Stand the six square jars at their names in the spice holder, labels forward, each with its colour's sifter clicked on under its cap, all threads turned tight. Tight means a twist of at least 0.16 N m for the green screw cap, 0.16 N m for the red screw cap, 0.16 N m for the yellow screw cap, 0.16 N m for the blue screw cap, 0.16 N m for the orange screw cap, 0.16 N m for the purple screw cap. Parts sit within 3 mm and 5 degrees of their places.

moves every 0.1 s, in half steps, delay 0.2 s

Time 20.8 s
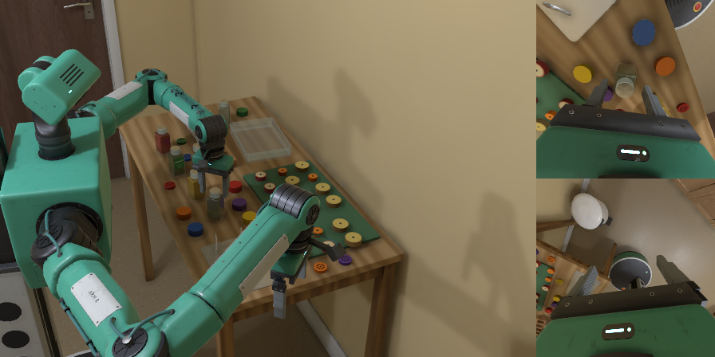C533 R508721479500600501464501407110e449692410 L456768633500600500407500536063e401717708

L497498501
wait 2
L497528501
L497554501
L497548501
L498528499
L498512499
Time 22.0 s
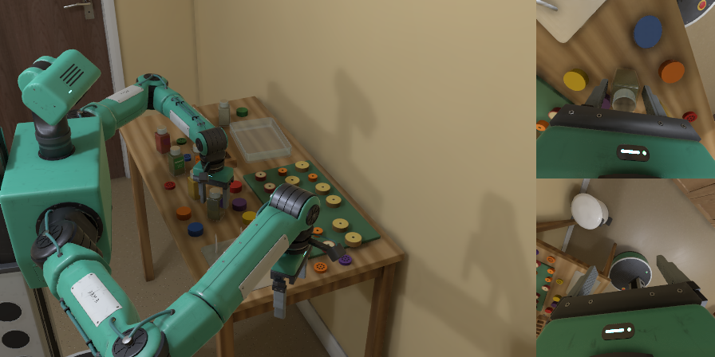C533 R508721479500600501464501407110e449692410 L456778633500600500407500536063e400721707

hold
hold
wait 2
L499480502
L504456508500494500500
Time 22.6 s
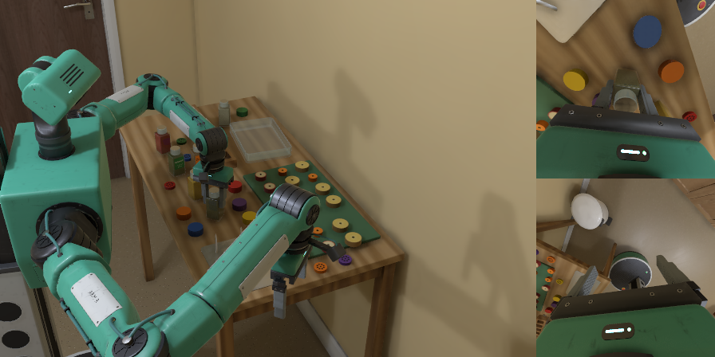C533 R508721479500600501464501407110e449692410 L456778633500600500407500536043e400721707

L517432529500474500500
L531420553500452500500e484464509
L541438577500430500500e476468510
L543466596500414500500e465484512
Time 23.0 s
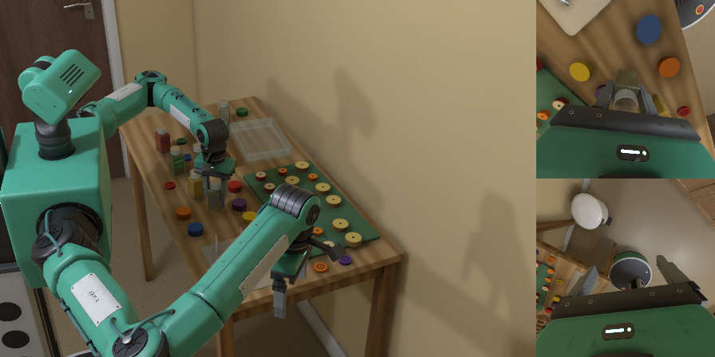C533 R508722478500600501464501407110e449692410 L459767637500600499403500523043e398716709

L538488604500408500500e464496509
L528496604503406499500e464498509
L516500603503406499500e462494510
L507500602500408500500
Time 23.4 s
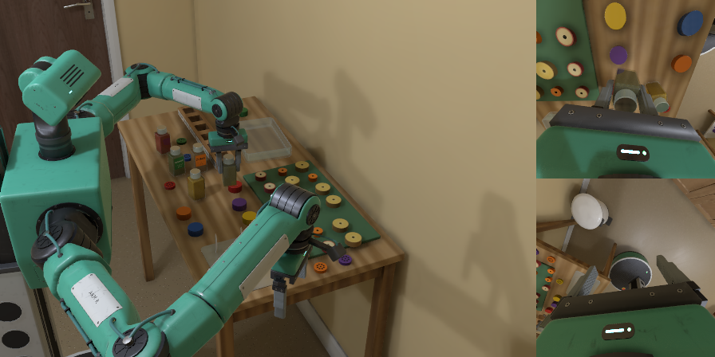C533 R508721479500600501464501407110e449692410 L467760659500600499409499459043e390713711

L497500603500408500500
L487502603502406501500
L476504602502408501500
L466506603501410498500
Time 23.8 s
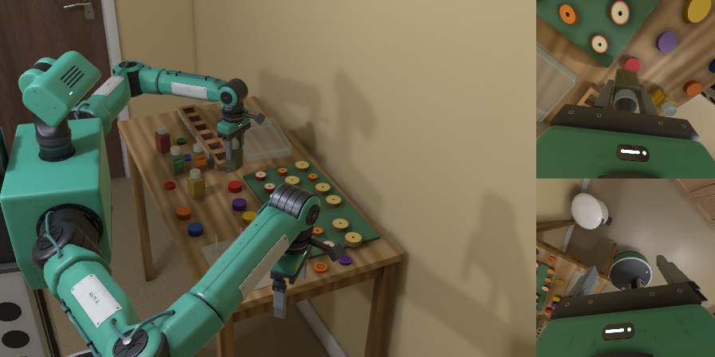C533 R508721479500600501464501407110e449692410 L468761682500600499459499409043e379713713

L460510594501416498500
L460512579500428500500
L470514554502450501500
L482514529502472501500
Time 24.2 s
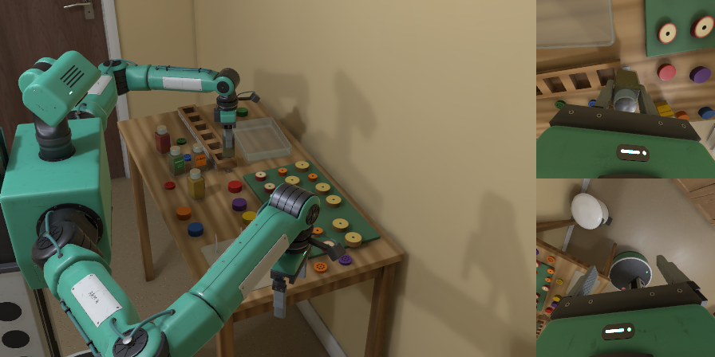C533 R507721479500600501464501407110e449692410 L459764705500600499530499405043e366712714

L493508510
L496500502500498500500
hold
hold
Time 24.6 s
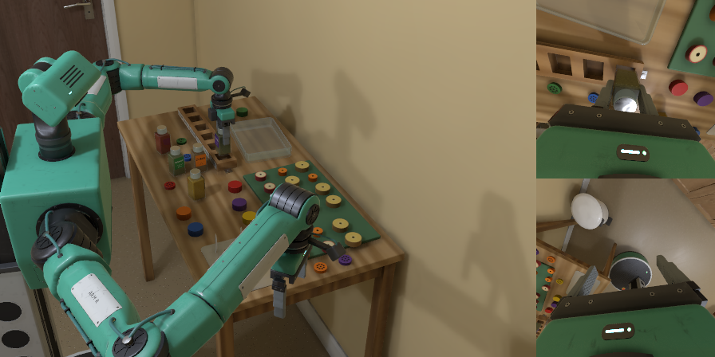C533 R508721479500600501464501407110e449692410 L457766709500600500542500409043e364712714

hold
hold
L499496497
hold
L498498496
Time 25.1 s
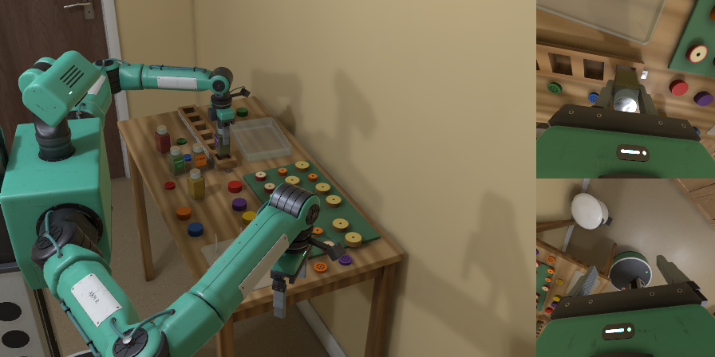C533 R508721479500600501464501407110e449692410 L457766709500600500542500409043e364712714

hold
hold
L498496499
hold
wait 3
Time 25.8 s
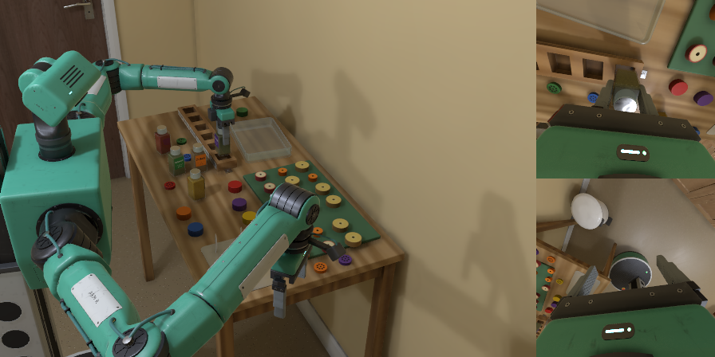C533 R507721479500600501464501407110e449692410 L457766709500600500542500409043e364712714

hold
L496504502
L495510504
L495514504
L497516501
L498522499
L498526499
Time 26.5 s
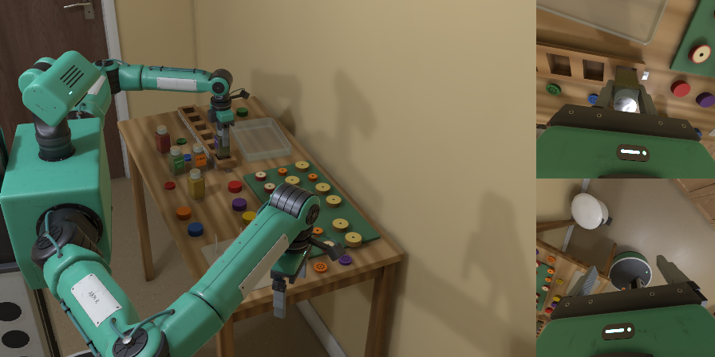C533 R507721479500600501464501407110e449692410 L457769710500600500541500409043e363713714

L498524499e504498501
L498518499e504496501
L498508499
hold
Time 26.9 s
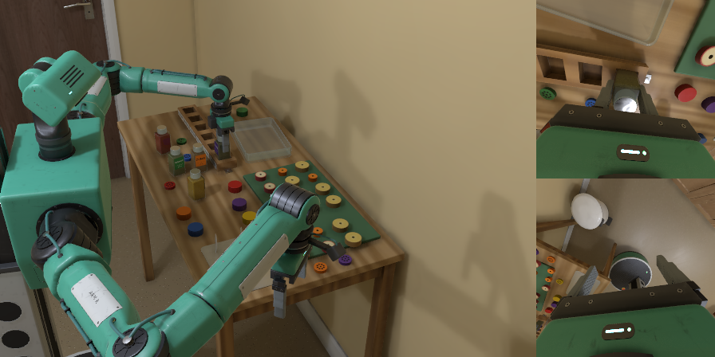C533 R508721479500600501464501407110e449692410 L457775710500600500541500409043e364712714

hold
L498500499500500500513
hold
L498498499
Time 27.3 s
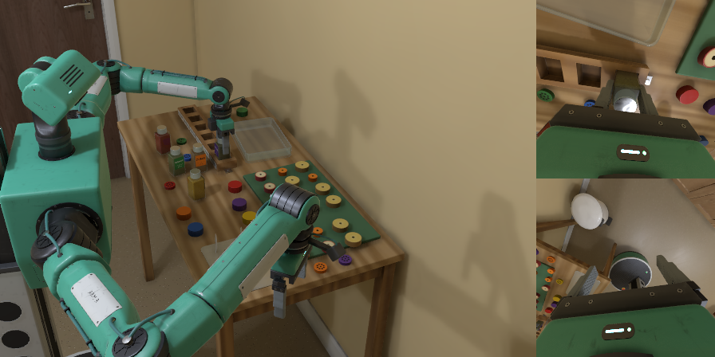C533 R507721479500600501464501407110e449692410 L457775710500600500542500409045e364713714

hold
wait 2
L498466499
L498434499500498500500
L492418497500492500500
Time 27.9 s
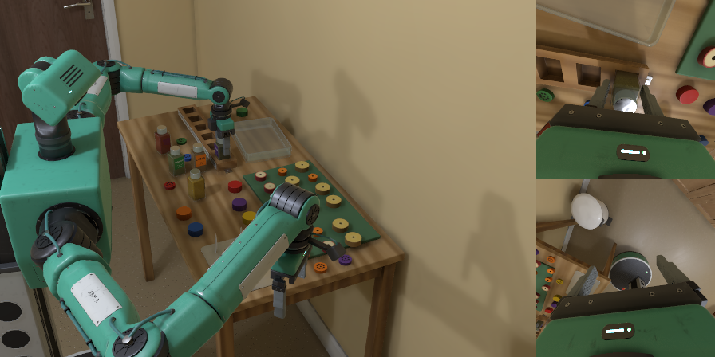C533 R508721479500600501464501407110e449692410 L457775710500600500542500409056e364712714

L486416493500482500500
L464432485500452500500
L443454477500424500500
L431472474500410500500
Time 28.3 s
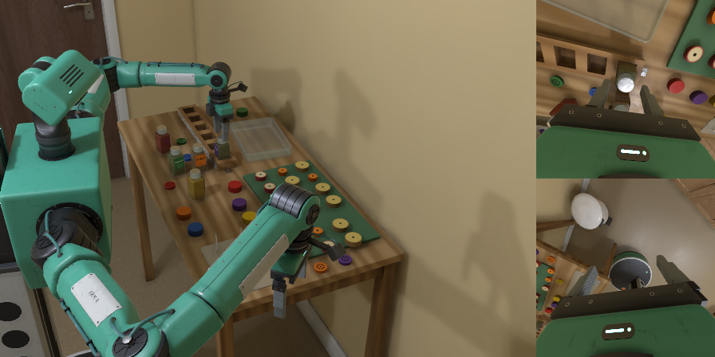C533 R508721479500600501464501407110e449692410 L454758709500600500552500415056e360710714

L430486471500408500500
L432494472499408502500
L432498472499406502500
L432502472499406502500e439494487
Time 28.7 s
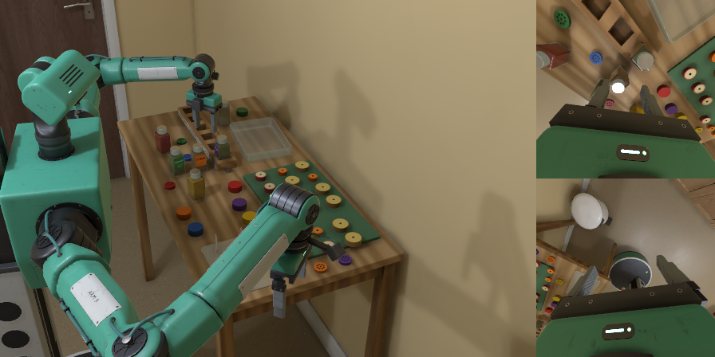C533 R507721479500600501464501407110e449692410 L440753703500600500594500466056e346708712

L432504472500410500500e439496482
L438510474500418500500e445496481
L447516478499428502500e455498484
L464520485499450502500
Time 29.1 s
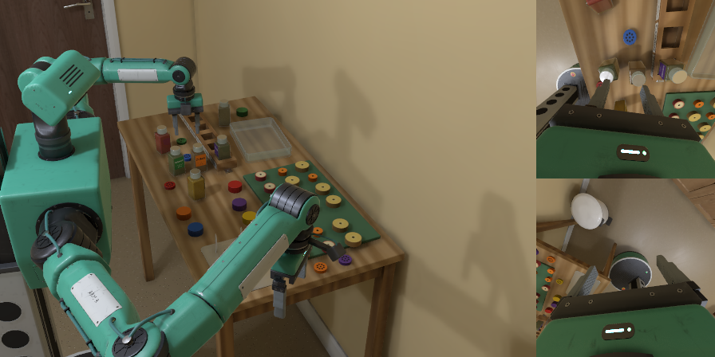C533 R507721479500600501464501407110e449692410 L425754697500600501594500535056e332707707

L481518492500474500500
L491512496500488500500
hold
hold
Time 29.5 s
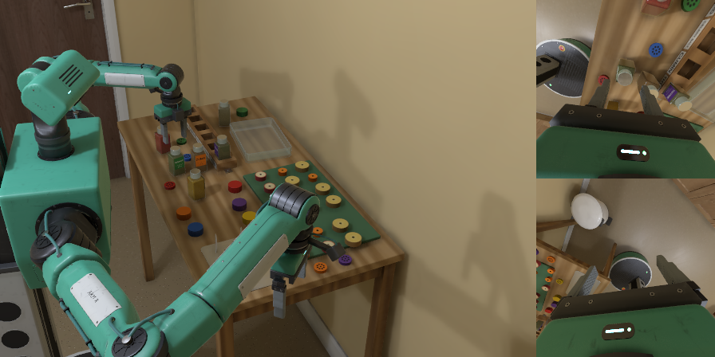C533 R508721479500600501464501407110e449692410 L419758694499600500578500563056e327706705

hold
L497516501500506500500
L497534501500512500500
L497540501
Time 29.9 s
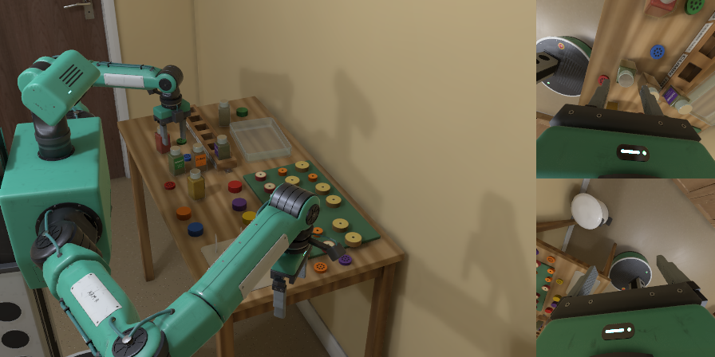C533 R507721479500600501464501407110e449692410 L418760694499600500578501562056e327706705

L498538499
L498524499
hold
hold
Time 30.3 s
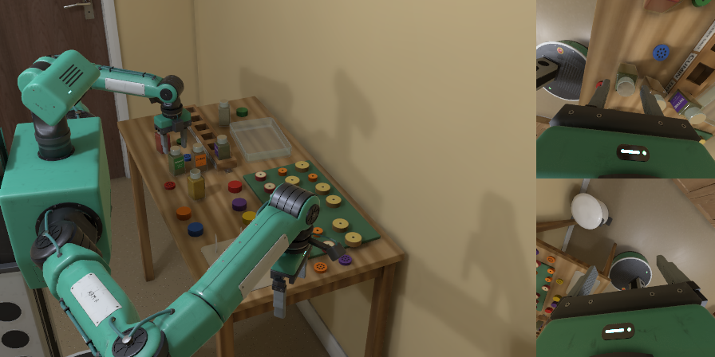C533 R508721479500600501464501407110e449692410 L418768694499600500580501559056e327705705

hold
L498528499
L498554499
L498548499
L498528499
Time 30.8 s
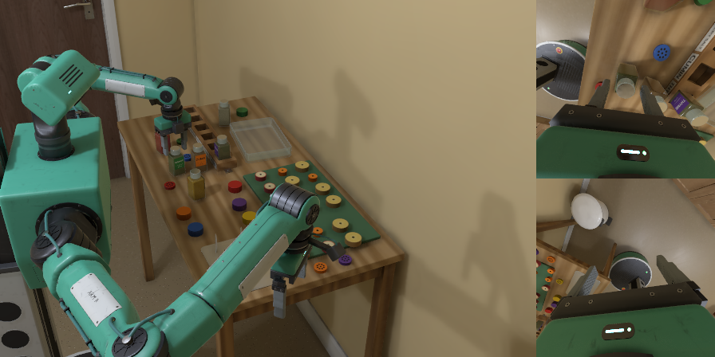C533 R507721479500600501464501407110e449692410 L418772694499600500580501559056e328705706

L498512499
hold
hold
L498498499500502500475
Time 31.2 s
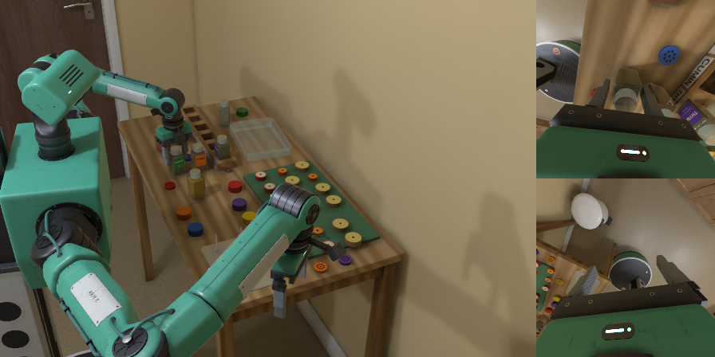C533 R507721479500600501464501407110e449692410 L418778694499600500580501559056e329705706

hold
hold
hold
hold
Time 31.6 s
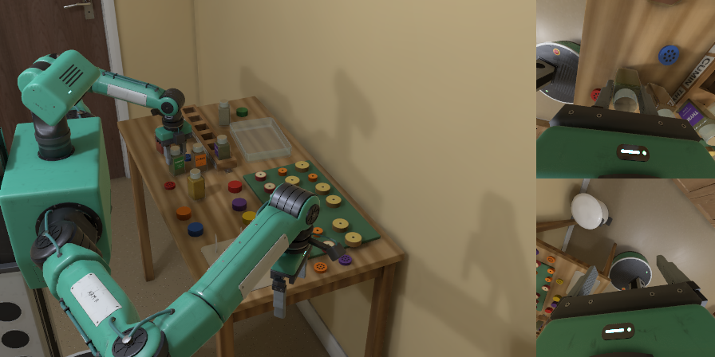C533 R507721479500600501464501407110e449692410 L418778694499600500581501559043e329705706

hold
L497478501
L498454503
L500422514500506500500e488506496
L501398530500516500500e489510498
L501396554500528500500e500510500
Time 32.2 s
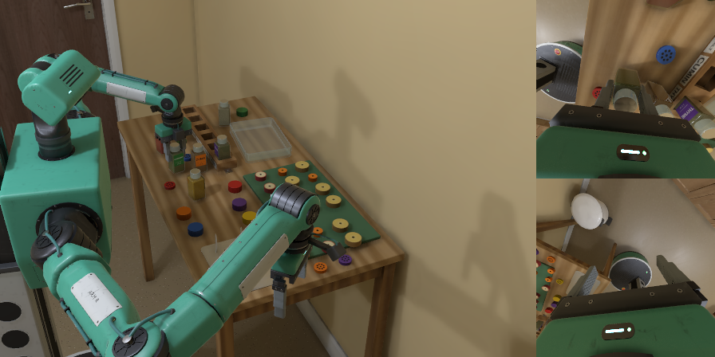C533 R508721479500600501464501407110e449692410 L418771695499600500581501558043e327705705

L500408578500538500500
L501430598500548500500
L501452610500556500500
L503472619502560501500
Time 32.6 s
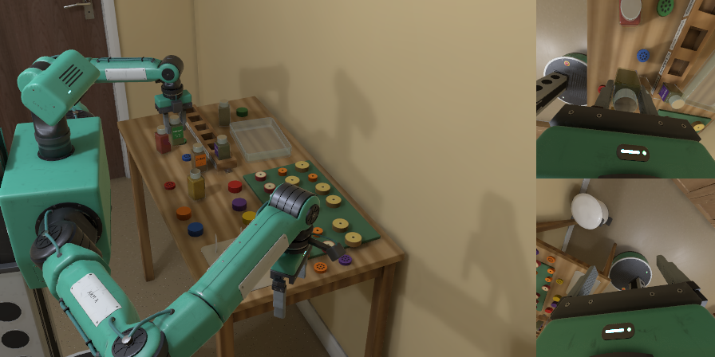C533 R507721479500600501464501407110e449692410 L418750709500600499593501537043e327706705

L502486623503564499500
L501496625503564499500
L501502625503562499500
L501506625502562501500
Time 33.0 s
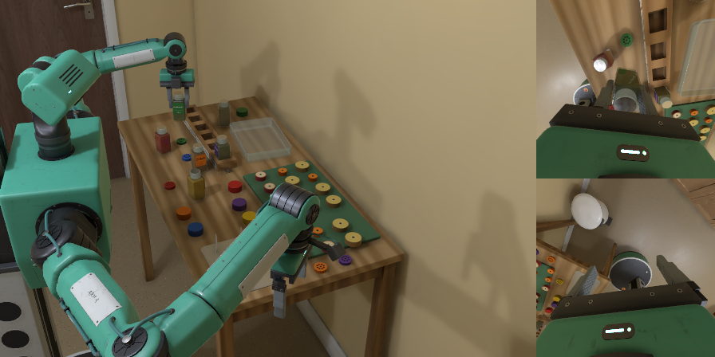C533 R508721479500600501464501407110e449692410 L419744735500600499600500491043e333706708

L501510625502564501500
L501516625503564499500
L501522622503562499500
L500532616503560499500
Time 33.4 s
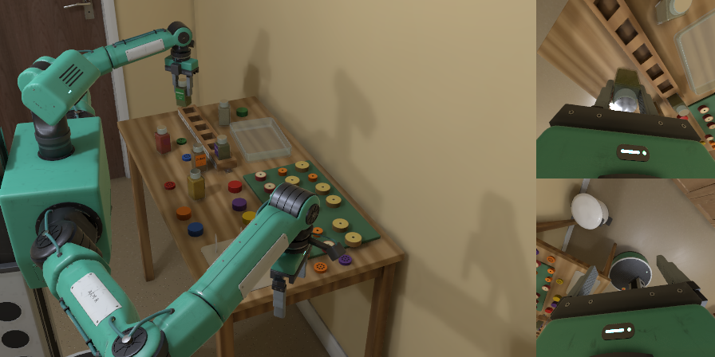C533 R507721479500600501464501407110e449692410 L419746763500600498584499445043e346707712

L501542610503556502500
L501556590503546502500e598510507
L502564564504534501500
L498552538504520501500
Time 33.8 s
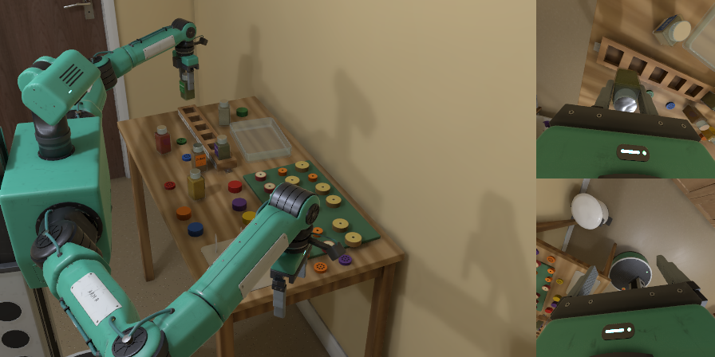C533 R508721479500600501464501407110e449692410 L419757789500600498550498413043e366710714

L497538515
L498518503
L498504499
hold
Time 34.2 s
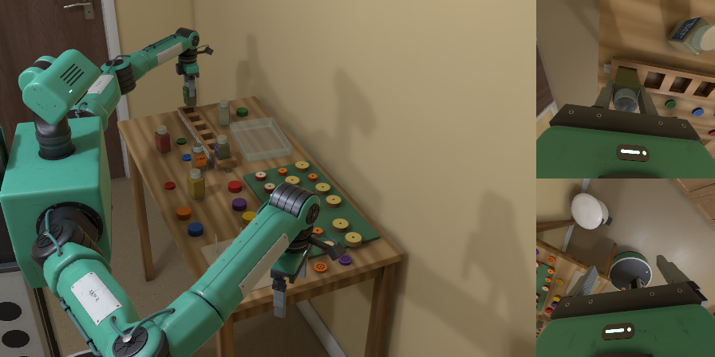C533 R507721479500600501464501407110e449692410 L419766795499600499542499409043e374712714

hold
hold
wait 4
L492502490
L490510483
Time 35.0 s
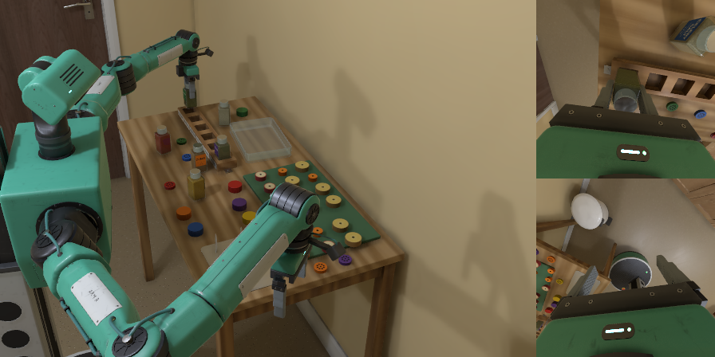C533 R507721479500600501464501407110e449692410 L419766795499600499542500409043e374712714

L489514488
L495516494
L499520497
L501524496
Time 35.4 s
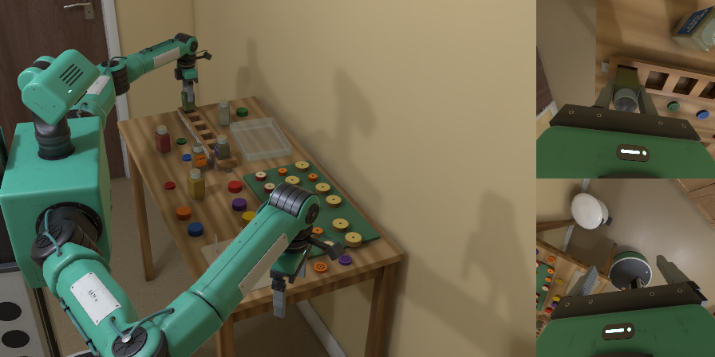C533 R507721479500600501464501407110e449692410 L417770793499600500542500409043e369713714

L498526496
L498518496
L498508496
hold
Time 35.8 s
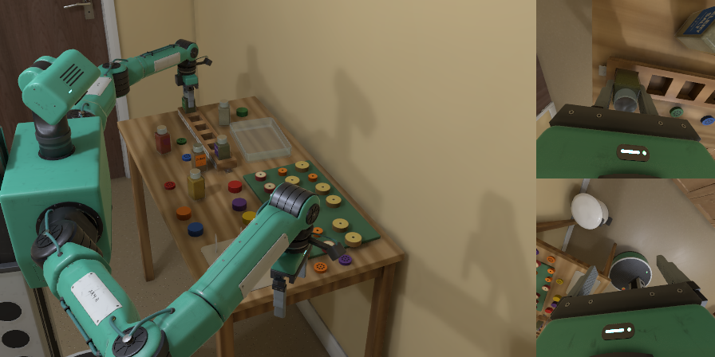C533 R507721479500600501464501407110e449692410 L418776793500600500542500409043e369715714

hold
hold
L497498498499502502513
hold
L499498497500500500500
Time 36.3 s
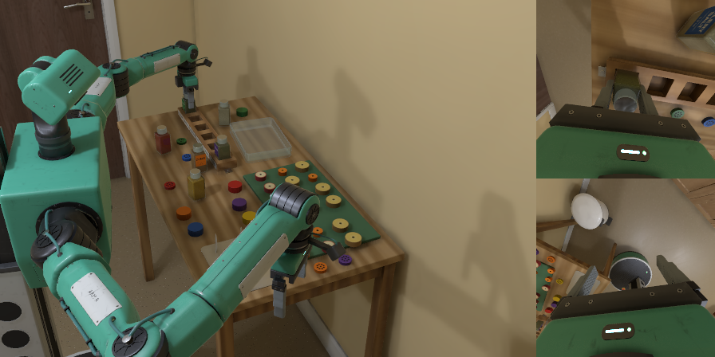C533 R507721479500600501464501407110e449692410 L418776793500600500542500409052e369715714

hold
hold
hold
L498464499
L499428497500502500500
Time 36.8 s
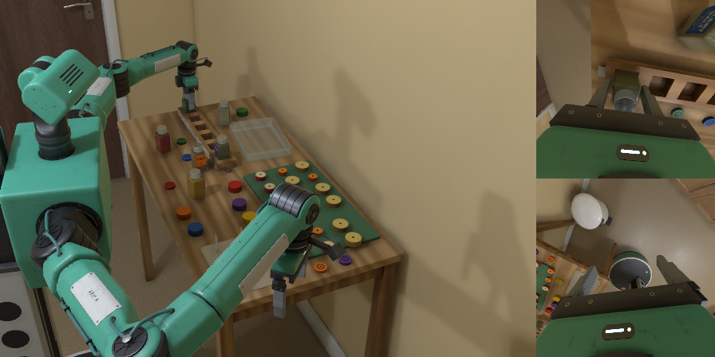C533 R507721479500600501464501407110e449692410 L418776793500600500542500409056e369715714

L503408495500510500500
L513406492500524500507
L533434484500554500500
Re503502502 L552470478500584500500e531488497
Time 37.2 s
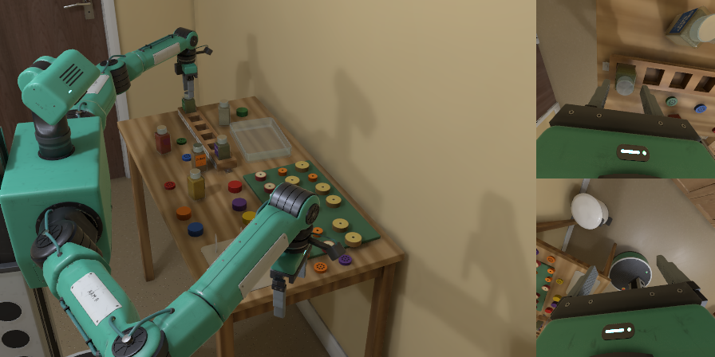C533 R507721479500600501464501407110e449692410 L420757792500600499528500404064e370711714

L559490475499598502500
L559494475500600500500
L556498475500598500500
L555500473500598500500
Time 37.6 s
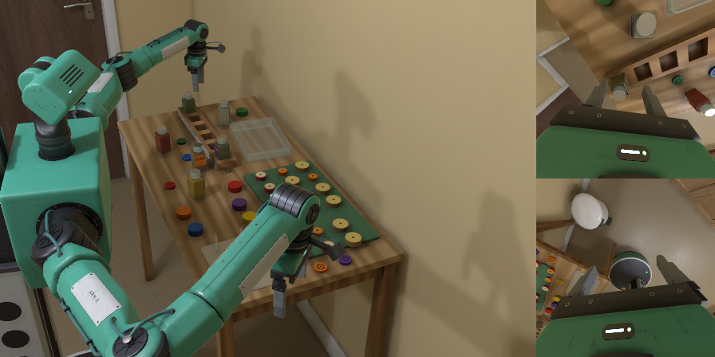C533 R508721479500600501464501407110e449692410 L432755788500600500465499406063e376710713

L557500474500598500500
L557502474500598500500
L553504476500592500500
L545506480500580500500e539498493
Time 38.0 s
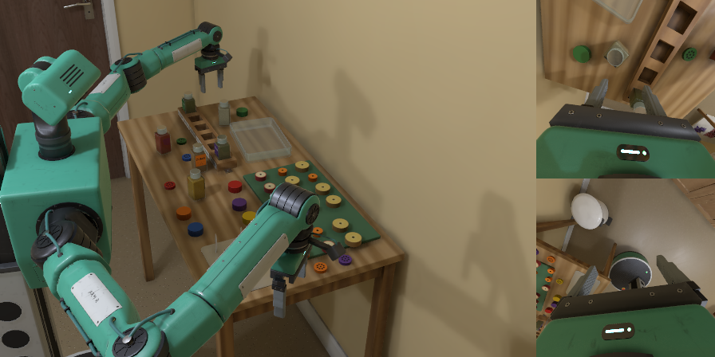C533 R507721479500600501464501407110e449692410 L445755783500600500410500456063e384710712

L530510484500556500500e531498494
Re503500502 L517510490500534500500e521500495
L506508495500516500500
hold
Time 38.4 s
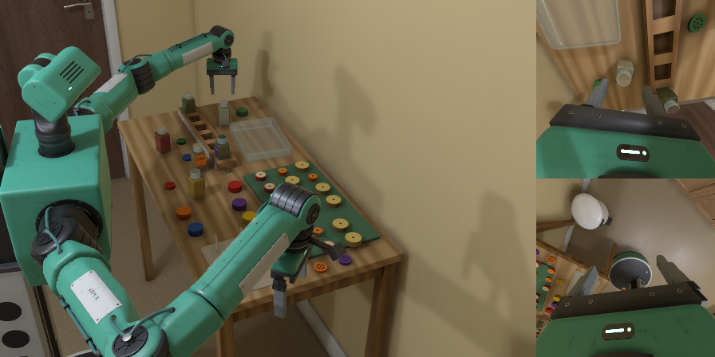C533 R508721479500600501464501407110e449691410 L452758780499600500400499500063e390710711

hold
hold
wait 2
L496514502500494500500
L495532504500490500500
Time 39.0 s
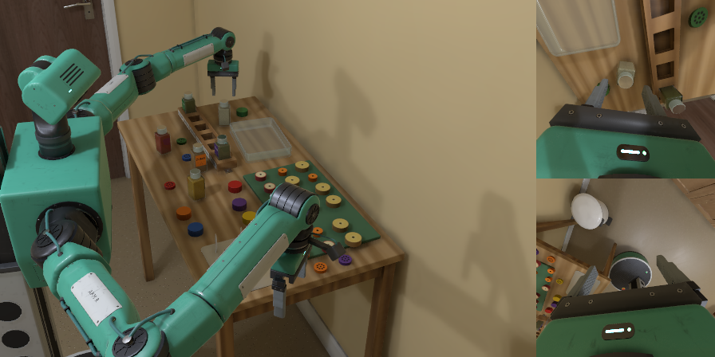C533 R507721479500600501464501407110e449692410 L453758779499600500400499502063e390710711

L496540502500492500500
L498540499
L498524496
hold
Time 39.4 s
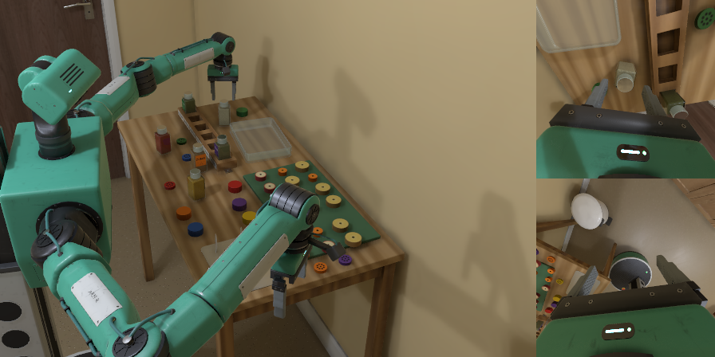C533 R507721479500600501464501407110e449692410 L452767780499600500400499496063e390714711

hold
hold
L498526499
L498554499
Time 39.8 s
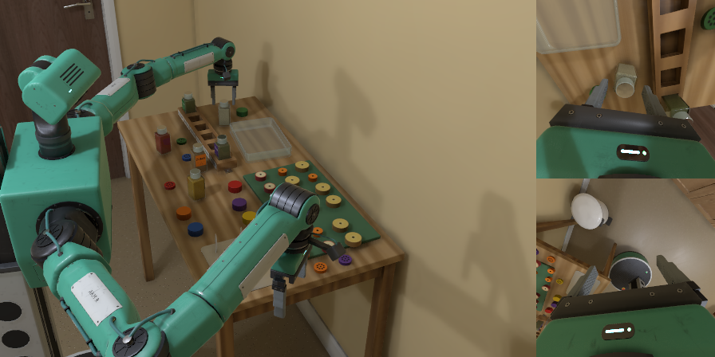C533 R507721479500600501464501407110e449692410 L452768780499600500400499496063e390714711

L499550497
L498528496
L497508498
hold
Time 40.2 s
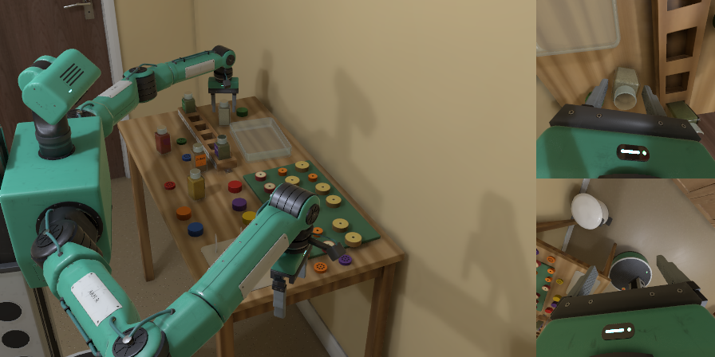C533 R508721479500600501464501407110e449692410 L452777780499600500400499496063e391718711

hold
L499498497500500500468
hold
hold
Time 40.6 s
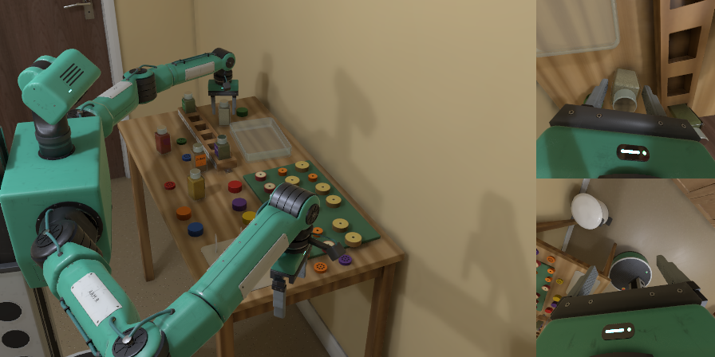C533 R507721479500600501464501407110e449692410 L452778780499600500400499496063e391718711

hold
hold
hold
L495478497500498500500
L489456495500492500500
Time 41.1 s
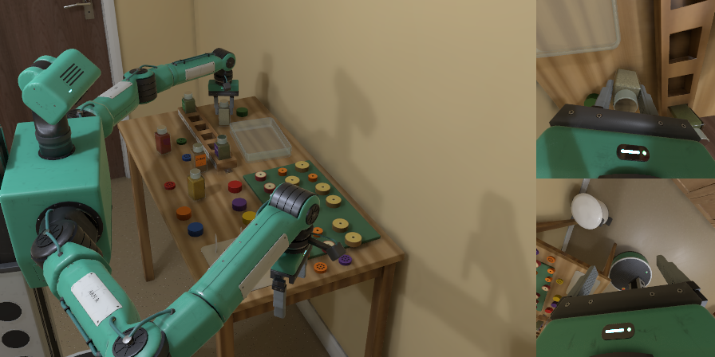C533 R507721479500600501464501407110e449692410 L452778780499600500400499496043e391718711

L470434484501470498500
L450424470501446498500
L440438461499426497500
L443462453498414499500
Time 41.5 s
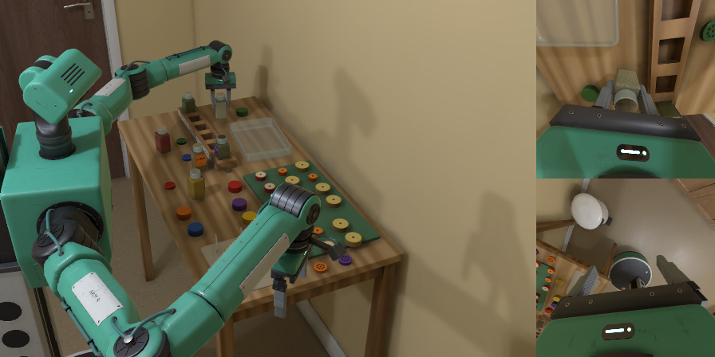C533 R508721479500600501464501407110e449692410 L446766777499600500403500474043e378714713

L452482447497410501500
L467490443498410499500
L479496439500410500500
L491498435500408500500
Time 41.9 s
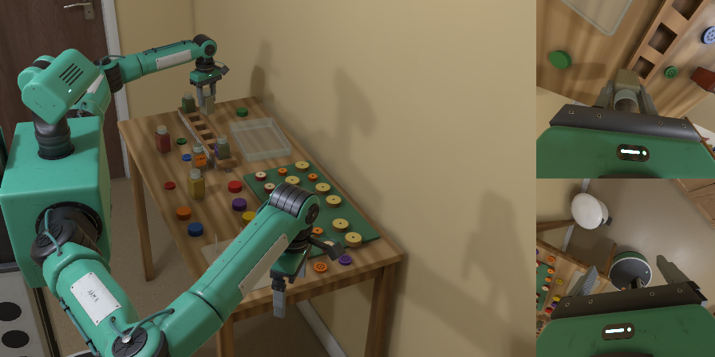C533 R507721479500600501464501407110e449692410 L436761767500600500440500420043e360711714

L506500431498408499500
L517504429498412499500
L527510433498420499500
L530514443500432500500
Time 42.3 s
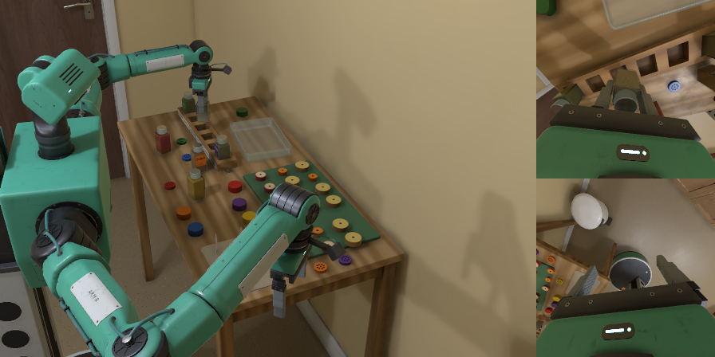C533 R507721479500600501464501407110e449692410 L437762752500600500505500400043e353709713

L523518460500454500500
L513518477498476499500
L504510491498490499500
hold
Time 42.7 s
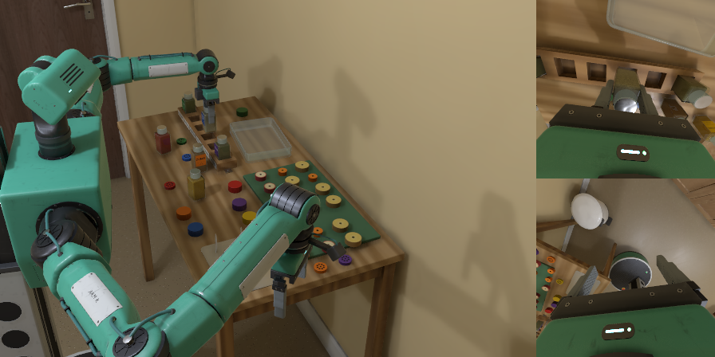C533 R508721479500600501464501407110e449692410 L443766744500600500541500409043e355710713

hold
hold
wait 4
L489502498
L483508496
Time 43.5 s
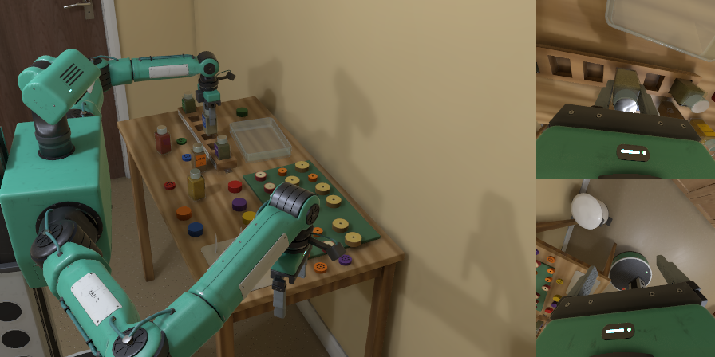C533 R507721479500600501464501407110e449692410 L443767743500600500542500409043e355710713

L486514495
L495516497
L498522499
L498526499
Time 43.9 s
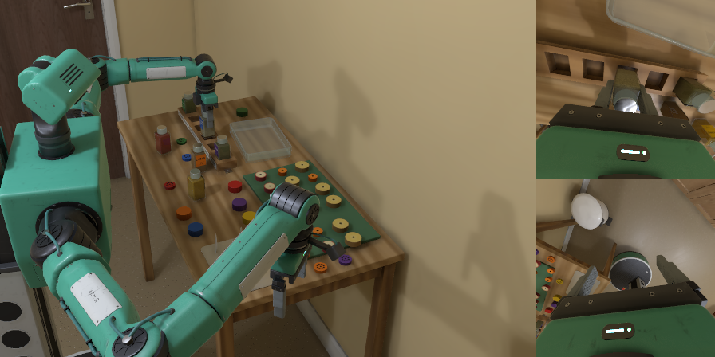C533 R507721479500600501464501407110e449692410 L441770743500600500542500409043e353710713

L497526498
L497518498
L497508498
hold
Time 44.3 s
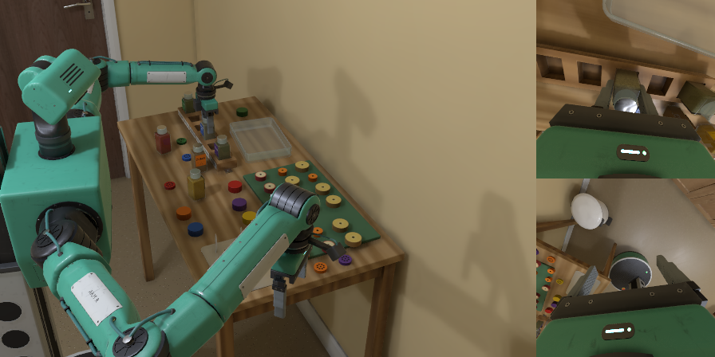C533 R507721479500600501464501407110e449692410 L441776743500600500542500409043e353710713

hold
L497500498500500500513
hold
hold
hold
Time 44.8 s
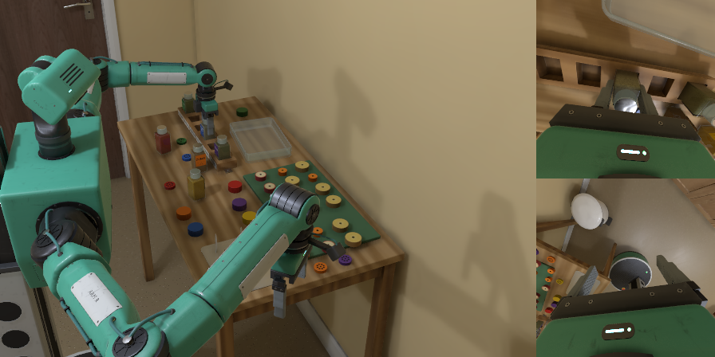C533 R507721479500600501464501407110e449692410 L440776743500600500541500409055e353710713

hold
hold
L500464500
L498430499500498500500
L493408493500494500500
